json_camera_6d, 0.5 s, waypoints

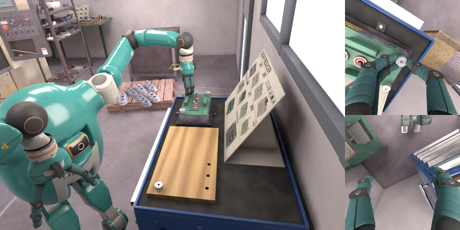R -264 208 585, 8 85 52, 59 -46 66, 126, tips 0 -75 146, 12 74 147, -12 74 147. L 73 -117 1121, 8 85 52, -22 -50 84, 15, tips 0 16 145, 12 -17 147, -12 -16 147. Base. Camera 1534, -8 -85 -52
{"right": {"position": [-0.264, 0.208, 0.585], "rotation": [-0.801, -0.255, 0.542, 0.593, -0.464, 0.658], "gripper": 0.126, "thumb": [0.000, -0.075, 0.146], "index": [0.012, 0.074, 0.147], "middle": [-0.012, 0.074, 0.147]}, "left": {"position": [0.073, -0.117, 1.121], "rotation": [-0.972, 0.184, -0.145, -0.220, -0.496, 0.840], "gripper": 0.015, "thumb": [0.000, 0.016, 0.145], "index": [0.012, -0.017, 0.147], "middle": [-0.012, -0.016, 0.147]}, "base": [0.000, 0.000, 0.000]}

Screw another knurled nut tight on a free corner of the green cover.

{"right": {"position": [-0.265, 0.208, 0.585], "rotation": [-0.801, -0.255, 0.542, 0.593, -0.464, 0.658], "gripper": 0.126, "thumb": [0.000, -0.075, 0.146], "index": [0.012, 0.074, 0.147], "middle": [-0.012, 0.074, 0.147]}, "left": {"position": [0.074, -0.117, 1.121], "rotation": [-0.892, -0.172, 0.418, 0.445, -0.500, 0.743], "gripper": 0.000, "thumb": [0.000, -0.001, 0.138], "index": [0.012, -0.004, 0.142], "middle": [-0.012, -0.002, 0.141]}, "base": [0.000, 0.000, 0.000]}
